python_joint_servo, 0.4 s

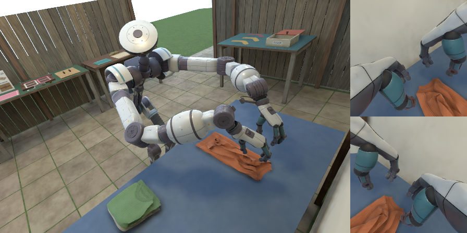R joints 102 22 -54 69 52 -70 27, 986 -56 155, 0 15 -99, 98 22 3, 56, tips 21 20 153, 30 96 155, 6 96 154. L joints 117 28 -82 70 69 -57 36, 988 72 160, 1 -14 -99, -98 20 -4, 55, tips 21 -20 153, 30 -96 155, 6 -96 155. Torso joints 371. Base. Camera 1247 -669 828, -66 51 -56, 68 72 -15
right.servo_j([1.787, 0.383, -0.939, 1.211, 0.913, -1.224, 0.471])
right.gripper.move(0.056)
right.move_thumb(0.021, 0.020, 0.153)
right.move_index(0.030, 0.096, 0.155)
right.move_middle(0.006, 0.096, 0.154)
left.servo_j([2.047, 0.495, -1.431, 1.217, 1.210, -0.997, 0.629])
left.gripper.move(0.055)
left.move_thumb(0.021, -0.020, 0.153)
left.move_index(0.030, -0.096, 0.155)
left.move_middle(0.006, -0.096, 0.155)
torso.move(0.371)
base.move(0.000, 0.000, 0.000)

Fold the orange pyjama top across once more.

right.servo_j([1.769, 0.347, -0.942, 1.142, 0.922, -1.149, 0.381])
right.gripper.move(0.055)
right.move_thumb(0.022, 0.020, 0.153)
left.servo_j([2.015, 0.460, -1.438, 1.175, 1.149, -0.961, 0.681])
left.move_middle(0.006, -0.096, 0.154)
